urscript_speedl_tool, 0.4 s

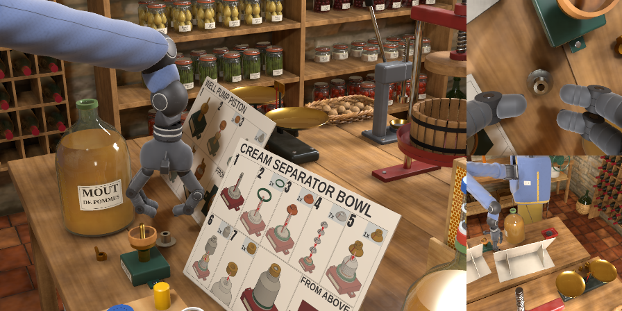R -163 652 1260, -10 100 0, -100 -10 2, 33, tips 0 -30 159, 15 25 160, -15 25 160. Base. Camera 729, -1 38 92, 100 2 0

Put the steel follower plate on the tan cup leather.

speedl(in_tool([-0.004, -0.007, 0.062, -0.02, 0.01, -0.08]), a=5)
rq_move(208)
set_thumb([0.000, 0.004, 0.000])
set_index([0.000, -0.001, 0.000])
set_middle([0.000, -0.002, 0.000])
set_base([0.000, 0.000, 0.000])
